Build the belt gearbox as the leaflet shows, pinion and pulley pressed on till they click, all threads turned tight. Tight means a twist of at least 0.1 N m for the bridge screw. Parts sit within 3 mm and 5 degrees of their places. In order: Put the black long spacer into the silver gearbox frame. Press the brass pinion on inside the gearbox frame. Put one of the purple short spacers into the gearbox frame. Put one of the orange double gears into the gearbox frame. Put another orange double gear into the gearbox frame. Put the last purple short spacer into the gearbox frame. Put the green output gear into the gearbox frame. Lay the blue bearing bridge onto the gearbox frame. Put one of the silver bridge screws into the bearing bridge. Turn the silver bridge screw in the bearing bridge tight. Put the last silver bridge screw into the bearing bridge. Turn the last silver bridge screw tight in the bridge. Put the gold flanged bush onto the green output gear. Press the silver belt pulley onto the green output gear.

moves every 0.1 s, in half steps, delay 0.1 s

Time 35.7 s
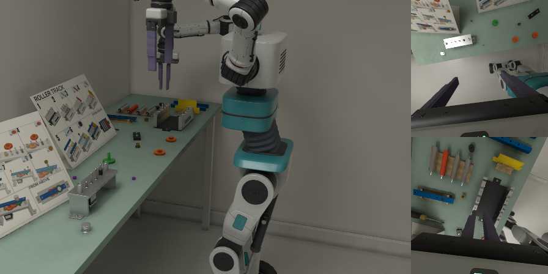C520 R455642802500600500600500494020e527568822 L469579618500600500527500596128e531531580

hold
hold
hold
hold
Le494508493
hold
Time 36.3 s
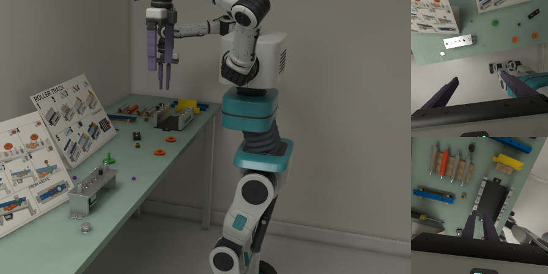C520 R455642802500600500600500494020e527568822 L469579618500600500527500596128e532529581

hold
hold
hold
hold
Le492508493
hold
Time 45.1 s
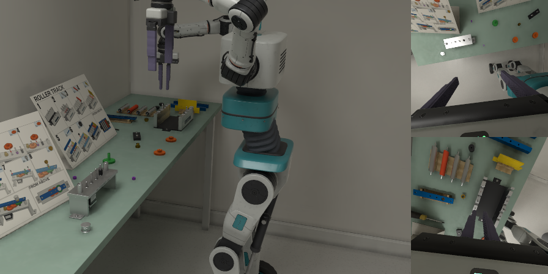C520 R455642802500600500600500494020e527568822 L469579618500600500527500596128e530532579

hold
hold
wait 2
Le495506496
hold
hold
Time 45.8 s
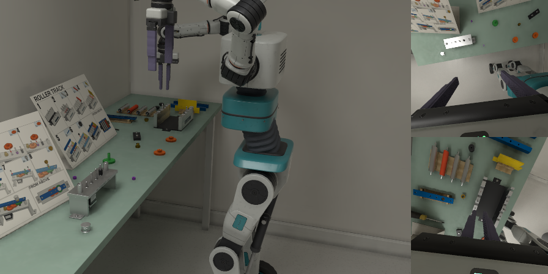C520 R455642802500600500600500494020e527568822 L469579618500600500527500596128e529533578

hold
hold
Le493506495
hold
hold
hold
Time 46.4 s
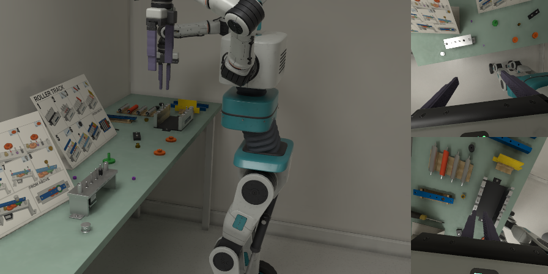C520 R455642802500600500600500494020e528568822 L468578618500600500527500596128e528534577

hold
hold
Le516482515
Le527468525
Le522474521
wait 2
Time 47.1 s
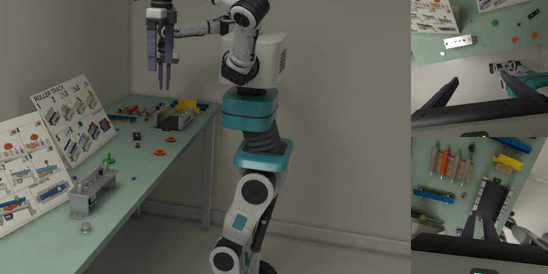C520 R455642802500600500600500494020e527568822 L469578618500600500527500596128e532529581

hold
hold
Le494508493
hold
hold
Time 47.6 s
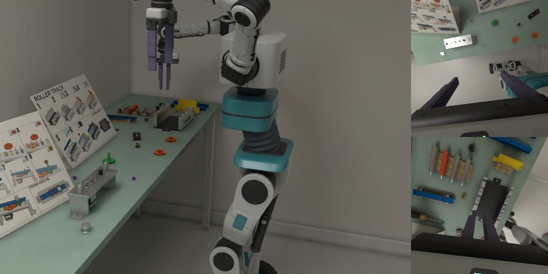C520 R455643802500600500600500494020e527568822 L469578618500600500527500596128e531530581

hold
hold
hold
Le494508493
hold
hold
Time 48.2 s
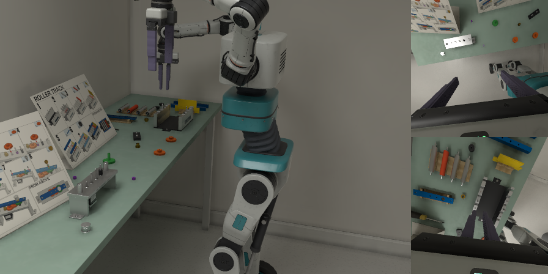C520 R455642802500600500600500494020e527568822 L469579618500600500527500596128e531531580

hold
hold
Le493506495
hold
hold
hold
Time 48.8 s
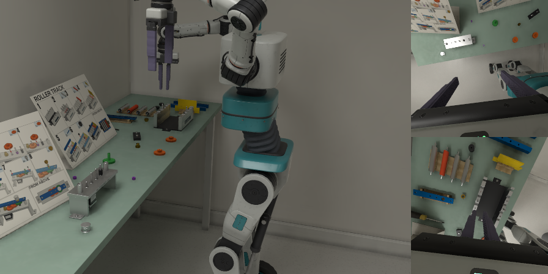C520 R455642802500600500600500494020e528568822 L468579617500600500527500596128e530532579

Le495506496
hold
Le494506493
hold
hold
